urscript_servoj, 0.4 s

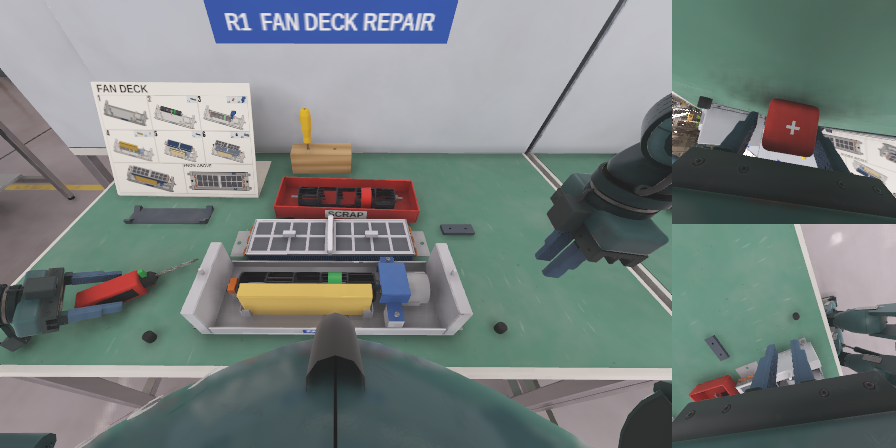R joints 119 81 -111 131 -81 94 -30, 322 -320 182, 0 -1 -100, -98 18 0, 20. L joints 86 92 -129 82 -5 58 -125, 359 452 25, 45 -75 -49, 86 51 1, 70. Torso joints 367. Base. Head 0 47. Camera 109 0 494, 68 0 -73, 0 -100 0
servoj([2.0856, 1.4126, -1.9320, 2.2803, -1.4173, 1.6375, -0.5311]) # right
rq_move(209) # right
servoj([1.4932, 1.6036, -2.2490, 1.4331, -0.0796, 1.0102, -2.1854]) # left
rq_move(92) # left
set_torso([0.367])
set_base([0.000, 0.000, 0.0000])
set_head([-0.0015, 0.8213])

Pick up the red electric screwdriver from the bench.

servoj([1.4911, 1.6020, -2.2502, 1.4302, -0.0757, 1.0099, -2.1893]) # left
rq_move(185) # left
set_base([0.000, 0.000, -0.0003])
set_head([0.0005, 0.8204])
